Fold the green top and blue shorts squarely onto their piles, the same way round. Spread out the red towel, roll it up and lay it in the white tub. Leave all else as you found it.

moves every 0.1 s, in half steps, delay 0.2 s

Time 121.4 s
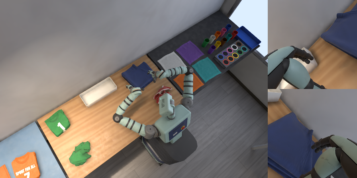C567 R567927465499600500440500580075t513495604i518583605m503583605e654894464 L515927426500600500560500420075t513504604i518417605m503417605e487915354

B490536500
B489541500
B487545500
B486549500
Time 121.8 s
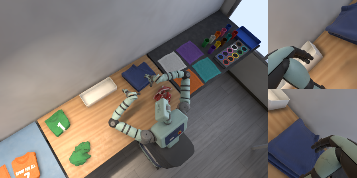C567 R558927453499600500440500580075t513495604i518583605m503583605e646894453 L506927414500600500560500420075t513504604i518417605m503417605e479915343

B486553499
B485557499
B484560500
B483562500
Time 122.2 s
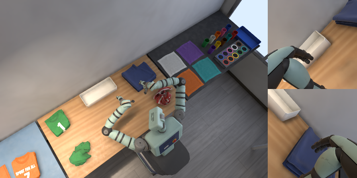C567 R541927432499600500440500580075t513495604i518583605m503583605e628894430 L489927393500600500560500420075t513504604i518417605m503417605e461915321

B482564499
B482567499
B482569499
B481569499
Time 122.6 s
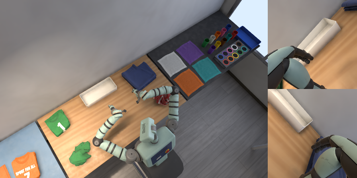C567 R526927412500600500440500580075t513495604i518583605m503583605e615894413 L474927373501600500560500420075t513504604i518417605m503417605e447915304

B481569500
B481570500
B481570499
B481569499
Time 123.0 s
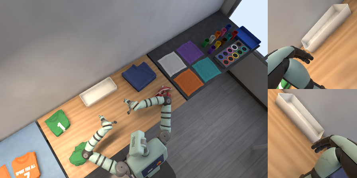C567 R506927387500600500440500580075t513495604i518583605m503583605e595894388 L454927348501600500559500420075t513504604i518417605m503417605e428915279

B481569499
B482567499
B482565500
B483562500
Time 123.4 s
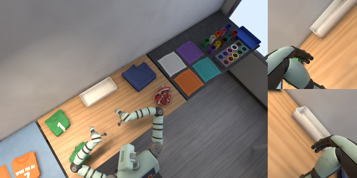C567 R486927362500600500440500580075t513495604i518583605m503583605e576894363 L434927323501600500559500419075t513504604i518417605m503417605e408915254

B484560499
B485557499
B485553500
B486550500
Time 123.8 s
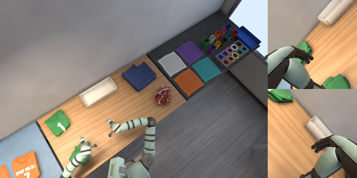C567 R469927340500600500441500580075t513495604i518583605m503583605e558894340 L416927301501600500559500419075t513504604i518417605m503417605e390915232

B487546499
B489541499
B490537500
B491532500
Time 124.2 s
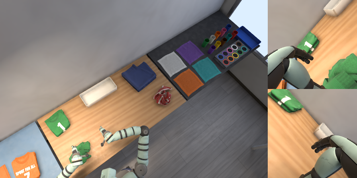C567 R453927320500600500441500580075t513495604i518583605m503583605e541894318 L401927282501600501559500419075t513504604i518417605m503417605e372915210

B493527500
L504496500 B494522500
B495517500
B497511500
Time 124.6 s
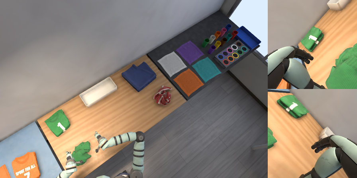C567 R446927311500600500441500580075t513495604i518583605m503583605e534894310 L393927273501600501559500419075t513504604i518417605m503417605e366915202

B499506500
hold
hold
hold
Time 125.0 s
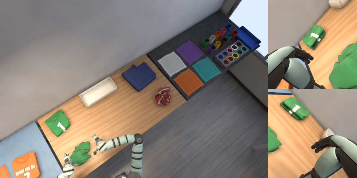C567 R443927308500600500441500580075t513495604i518583605m503583605e530894306 L391927269501600501559500419075t513504604i518417605m503417605e362915198

hold
hold
hold
hold
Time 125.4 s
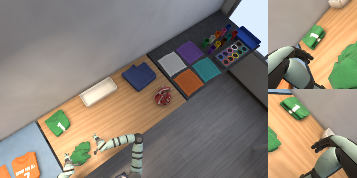C567 R443927308500600500441500580075t513495604i518583605m503583605e530894306 L391927270501600500559500419075t513504604i518417605m503417605e362915198

R515498505 L510500507495514502500t500496500i500502500m500503500
R529496510 L519504516490528506500t500490500i500508500m500509500
R532496512 L526506520487532507500t500487500i500511500m500512500
R531496514 L524506519488532505500t500487500i500511500m500512500
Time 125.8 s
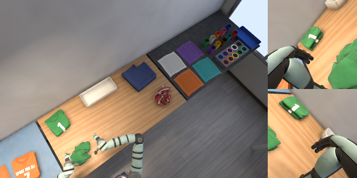C567 R445927309500600500441500581075t513495604i518583605m503583605e532894306 L392928271499600498553498415071t513502604i518418606m503418605e363915199

R531496514 L522504518488532505500t500487500i500511500m500512500
R532496512 L522506518488530505500t500488500i500511500m500512500e521524538
R532498512 L522506518488532505500t500498500m500507500e524526537
R529498513 L522506518489532508500t501492499i500505499e525522535
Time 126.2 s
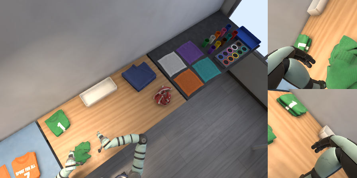C567 R453927313499600500441500580075t513495604i518583605m503583605e541895305 L397930276492599488528491404037t513485604i517434606m503436605e367920208

R529494513 L522504518489530508500t500501500i500503500m500502500
R532496512 L522506518488530505500t500497500i500503500m500503500
R532496512 L522506518488532505500t500489498i500509499m500505499
R529498513 L523506516488532505500t500499500i500502500m500501500
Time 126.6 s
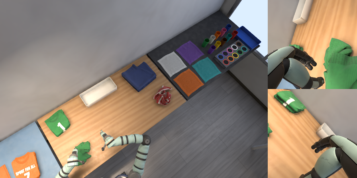C567 R459927316499600500441500580075t513495604i518583605m503583605e546896303 L401931280485597482508483402029t513481604i517439605m503439605e371922213

R529498513 L523506516488532505500t500494499i500505499m500503500
R530496511 L522506518488532505500t500504501i500497501m500499501
R530494511 L523504516490532506500
R528496512 L523506516488530505500
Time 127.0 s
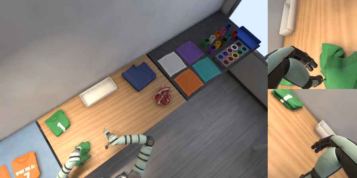C567 R467927319499600500441500580075t513495604i518583605m503583605e555897300 L407934285475594477482472406020t513476604i517445605m503443605e378923221

R521498506 L521512515484528505500m500499500
R514496503 L519518516482526504500
R509496500 L519520516480526503500
R508496497 L520522514479526503500
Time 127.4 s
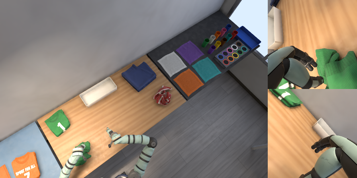C567 R471927322499600500441500580075t513495604i518583605m503583605e559898299 L411936289466590474465462414025t513479604i517442606m503441606e383923226

R510496498 L521522515480524503500e537490525
R510496498 L521520515480524503500e539482524
R510496498 L520520514481524502500
R510496498 L520520514481526502500
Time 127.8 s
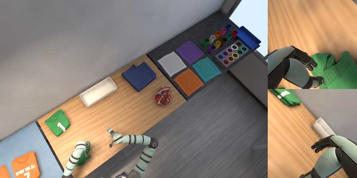C567 R474927322499600500441500580075t513495604i518583605m503583605e561898297 L415942293458585467451448430025t513479604i517442606m503441605e391921231

R510496498 L521522515479526503500
R508496497 L518522513480524503500e560488524
L509518505490514502500e530492511
R501496498 L498514495e502504501
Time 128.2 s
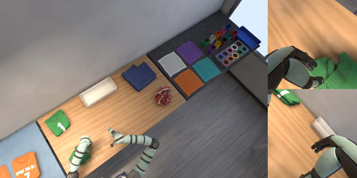C567 R476927322499600500441500581075t513495604i518583605m503583605e563898296 L419947297450578462440437451025t513479604i517442606m503441605e402919237

L492516489e488510496
L494516490e490510497
L496514491
L495512493500500500500
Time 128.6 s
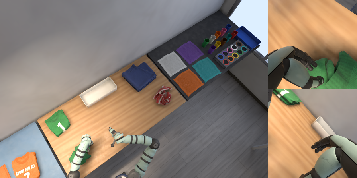C567 R476927322500600500441500580075t513495604i518583605m503583605e564898296 L419951297448577462438436455025t513479604i517442606m503441605e404919238

R500496496 L496508494
L498500495
hold
hold
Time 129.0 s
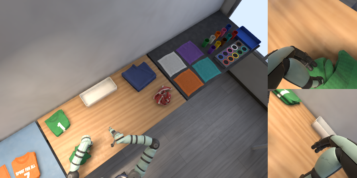C567 R476927322499600500441500580075t513495604i518583605m503583605e564898296 L418954296448577462438436455025t513479604i517442606m503441605e402921237

hold
hold
L498496495
R497496496
L498496495
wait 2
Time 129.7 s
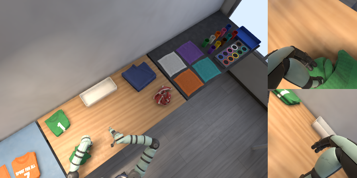C567 R476927322499600500441500580075t513495604i518583605m503583605e563898296 L418954296448577462438436455025t513479604i517442606m503441605e402921237

L494502490
L489508486
L486510484
L486508484
L486502484
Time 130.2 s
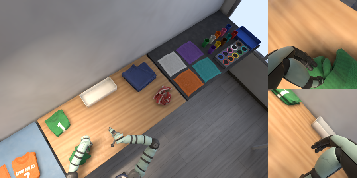C567 R476927322499600500441500580075t513495604i518583605m503583605e563898296 L417955295448577462438436455025t513479604i517442606m503441605e400922236

L488500485
L487498487
L487496487
L487496487
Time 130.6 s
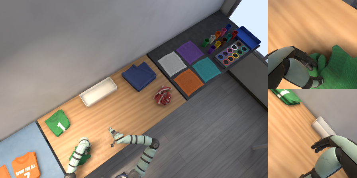C567 R476927322499600500441500580075t513495604i518583605m503583605e563898296 L414957292448577462438436455025t513479604i517442606m503441605e395924234

L487496487
L487496487
L487496487
hold
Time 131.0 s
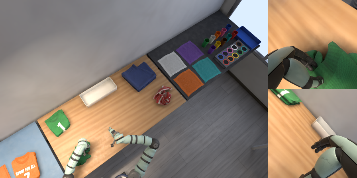C567 R476927322499600500441500580075t513495604i518583605m503583605e563898296 L411957290448577462438436455025t513479604i517442606m503441605e392924232

hold
hold
Lt500496500i500505500m500504500
Lt500495500i500507500m500506500
L500496496502500501500t500495500i500507500
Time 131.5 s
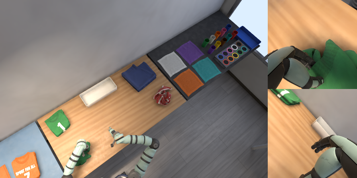C567 R476927322499600500441500580075t513495604i518583605m503583605e563898296 L409957288448577462438436455025t513479604i517442606m503441605e390924231

Lt500496500i500508499m500506500
L499498497t500496500i500507499m500506500
Lt500496500i500507500m500506500
Lt499496500i500505500m500506500
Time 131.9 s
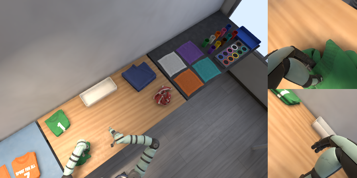C567 R476927322499600500441500580075t513495604i518583605m503583605e563898296 L409957288448577462439436454013t513474604i517449606m503447606e390924230

Lt499495500i500506499m500506499
Lt500495500i500507498m500506499
Lt500494500m500506500
hold
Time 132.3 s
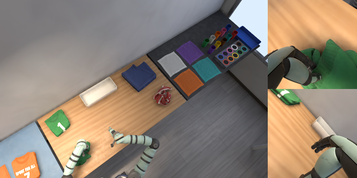C567 R476927322499600500441500580075t513495604i518583605m503583605e563898296 L409957288448577462439436454003t513471605i518456606m503455606e390924230

Lt500494498i500503499m500502499
Lt502478492i498513495m501507496
Lt504465483i497521489m501511493
Lt506460477i495525485m502514492
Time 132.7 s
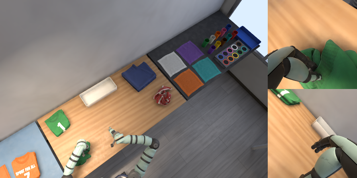C567 R476927322499600500441500580075t513495604i518583605m503583605e563898296 L409957288448577462439436454000t512471606i518458606m503458606e390924230

Li495523486
Li496523486
Lm502515491
hold
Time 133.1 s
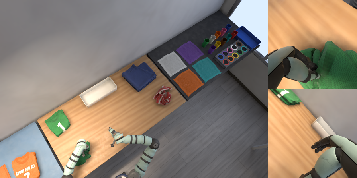C567 R476927322499600500441500580075t513495604i518583605m503583605e563898296 L409957288448577462439436454000t511466605i518461605m503458606e390924230

L500496496
hold
Lt507463477
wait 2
L497482496506496496500
L496468496510492494500
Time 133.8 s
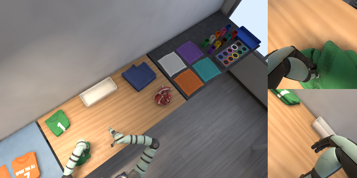C567 R476927322499600500441500580075t513495604i518583605m503583605e563898296 L409957288448577462439436454000t511466605i518461605m502458606e390924230

L496462494513490493500
L498462495513490493500
L496462496513492493500
L496462496513492493500
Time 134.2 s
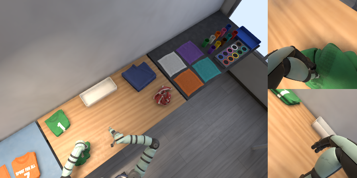C567 R476927322499600500441500580075t513495604i518583605m503583605e563898296 L409952288452581465439441447000t511466605i518461605m502458606e387922228

L496464494513490493500
L496462494513488493500
L497454496515484492500e488494492
L497444496520478492500e488492489
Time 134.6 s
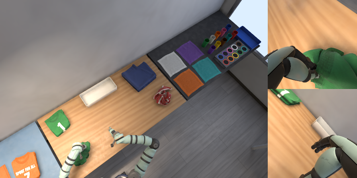C567 R476927322499600500441500580075t513495604i518583605m503583605e563898296 L408945288459586470440450438000t511466605i518461605m502458606e383919226

L498442495521474493500
L498442495521472493500
L498444495521474493500
L497442496523474494500
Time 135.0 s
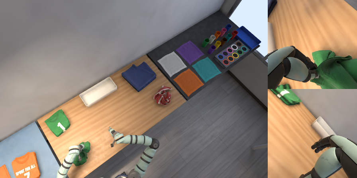C567 R476927322499600500441500580075t513495604i518583605m503583605e563898296 L408934288468592477448463423000t511466605i518461605m502458606e380916222

L497442496521474493500
L498444495521474493500
L498442495522474491500
L498442495522474491500
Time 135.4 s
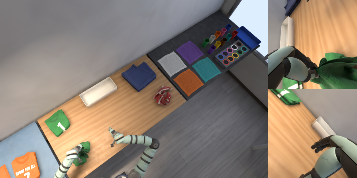C567 R476927322499600500441500580075t513495604i518583605m503583605e563898296 L408922288477596487464479409000t511465605i518460605m503459606e377911219

L498444495521474493500e496486491
L498444495521474493500e497486492
L498444495521474493500e497482492
L501442494523474494500e499480493
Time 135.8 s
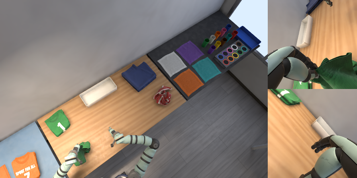C567 R476927322499600500441500580075t513495604i518583605m503583605e563898296 L408910288484599500483497402000t511465605i518461605m503459606e375906215

L498444495523472494500
L498442495521474493500
L501444494521474493500
L501444494522474491500
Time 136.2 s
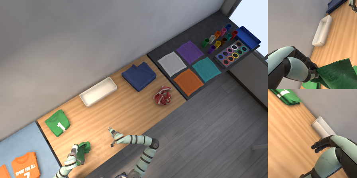C567 R476927322499600500441500580075t513495604i518583605m503583605e563898296 L407898288488598514504514401000t511465604i518460605m503459606e374901213

L500442496523474494500
L500448496521476495500
L501468494513484496500
hold
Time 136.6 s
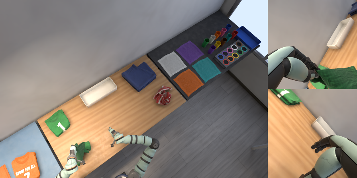C567 R476927322500600500441500580075t513495604i518583605m503583605e563898296 L407886288489595528524530408000t511465604i518460605m503459606e375894211

L499496497
hold
hold
hold
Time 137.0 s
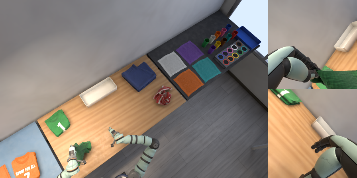C567 R476927322499600500441500580075t513495604i518583605m503583605e563898296 L407882288489594532531534411000t511465604i518460605m503459606e376892210

hold
hold
hold
hold
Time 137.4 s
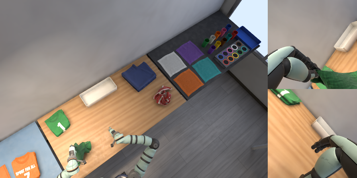C567 R476927322499600500441500580075t513495604i518583605m503583605e563898296 L407882288489594532531534411000t511465604i518460605m503459606e376891210

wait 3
Lt507464478
hold
R493490496497498501500t500505500i500495500m500496500
R471476492490492506500t500511500i500489500m500491500
R451464491484488510500t500512500i500494500m500488500
R445458490480486512500t500508501i500495501m500497500
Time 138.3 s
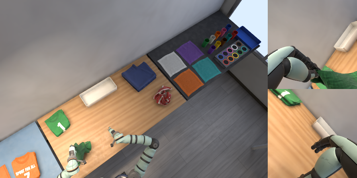C567 R474926322499600498439501580070t513498604i518580605m503581605e563898296 L407882288489594532531534411000t511465604i518460605m503459606e376891210

R443456489479486514500t500501500i500498500m500499500
R443456489479486514500t500503500i500498500m500499500
R445458490482486513500t501515498i500491499m500493499
R445458490482486513500t500499500i500499500m500499500
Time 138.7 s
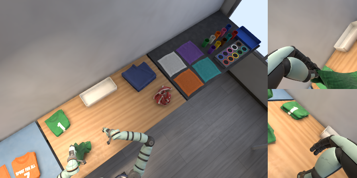C567 R462917320490598482431507572054t513507605i518573605m503574605e554897301 L407882288489594532531534411000t511465604i518460605m503459606e376891210

R443458489480486512500t500497500i500499500m500499500
R443460489479486514500i500502500
R445460490481486515500
R445458490482486513500
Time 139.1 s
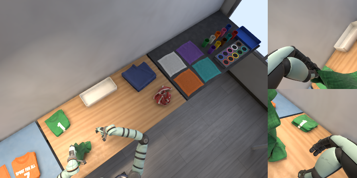C567 R449908318485593466423510563049t513509605i518570605m503571605e542896305 L407882288489594532531534411000t511465604i518460605m503459606e376891210

R443458489480486512500
R443460489479488514500
R443460489481486515500e433496500
R443460489481486515500
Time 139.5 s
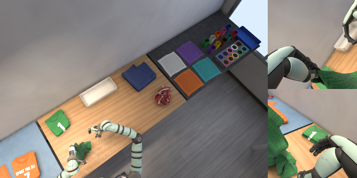C567 R436900315481584450415511552050t513508604i518570605m503571605e529896306 L407882288489594532531534411000t511465604i518460605m503459606e376891210

R450470488483488512500
R468496479490494506500e459522502
R485518472e489530508
R494528472
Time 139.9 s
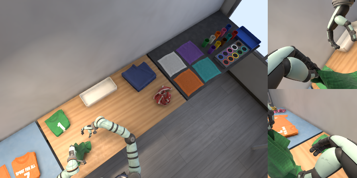C567 R424893312479574437410510542050t513508604i518570605m503571605e513897306 L407882288489594532531534411000t511465604i518460605m503459606e376891210

R496528473
R494528472
R493522474
R496512485
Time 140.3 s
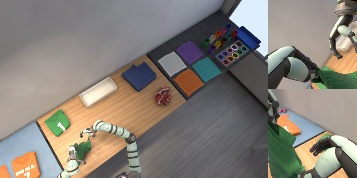C567 R422899307478574437410509542050t513508604i518570605m503571605e515900307 L407882288489594532531534411000t511465604i518460605m503459606e376891210

hold
R502496496
Li496524485
hold
hold
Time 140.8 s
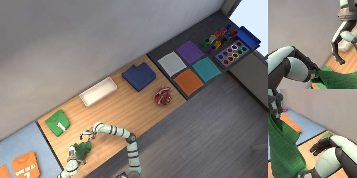C567 R421902305478574437410510542050t513508604i518570605m503571605e516902308 L407882288489594532531534411000t511465604i518460605m503459606e376891210

hold
R498504490
R496512485
R496516482
R496516482
R496516482
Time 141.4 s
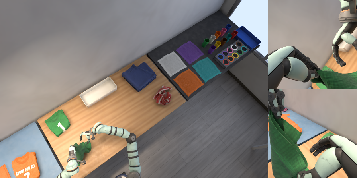C567 R421904303478574437410510542050t513508604i518570605m503571605e517903308 L407882288489594532531534411000t511465604i518460605m503459606e376891210

R496514482
R496514482
R497516483
R497516483
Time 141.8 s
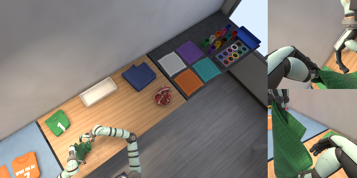C567 R420908300478574437410509542050t513508604i518570605m503571605e517905309 L407882288489594532531534411000t511465604i518460605m503459606e376891210

R497514483501500503500
R497506487
hold
R501496498
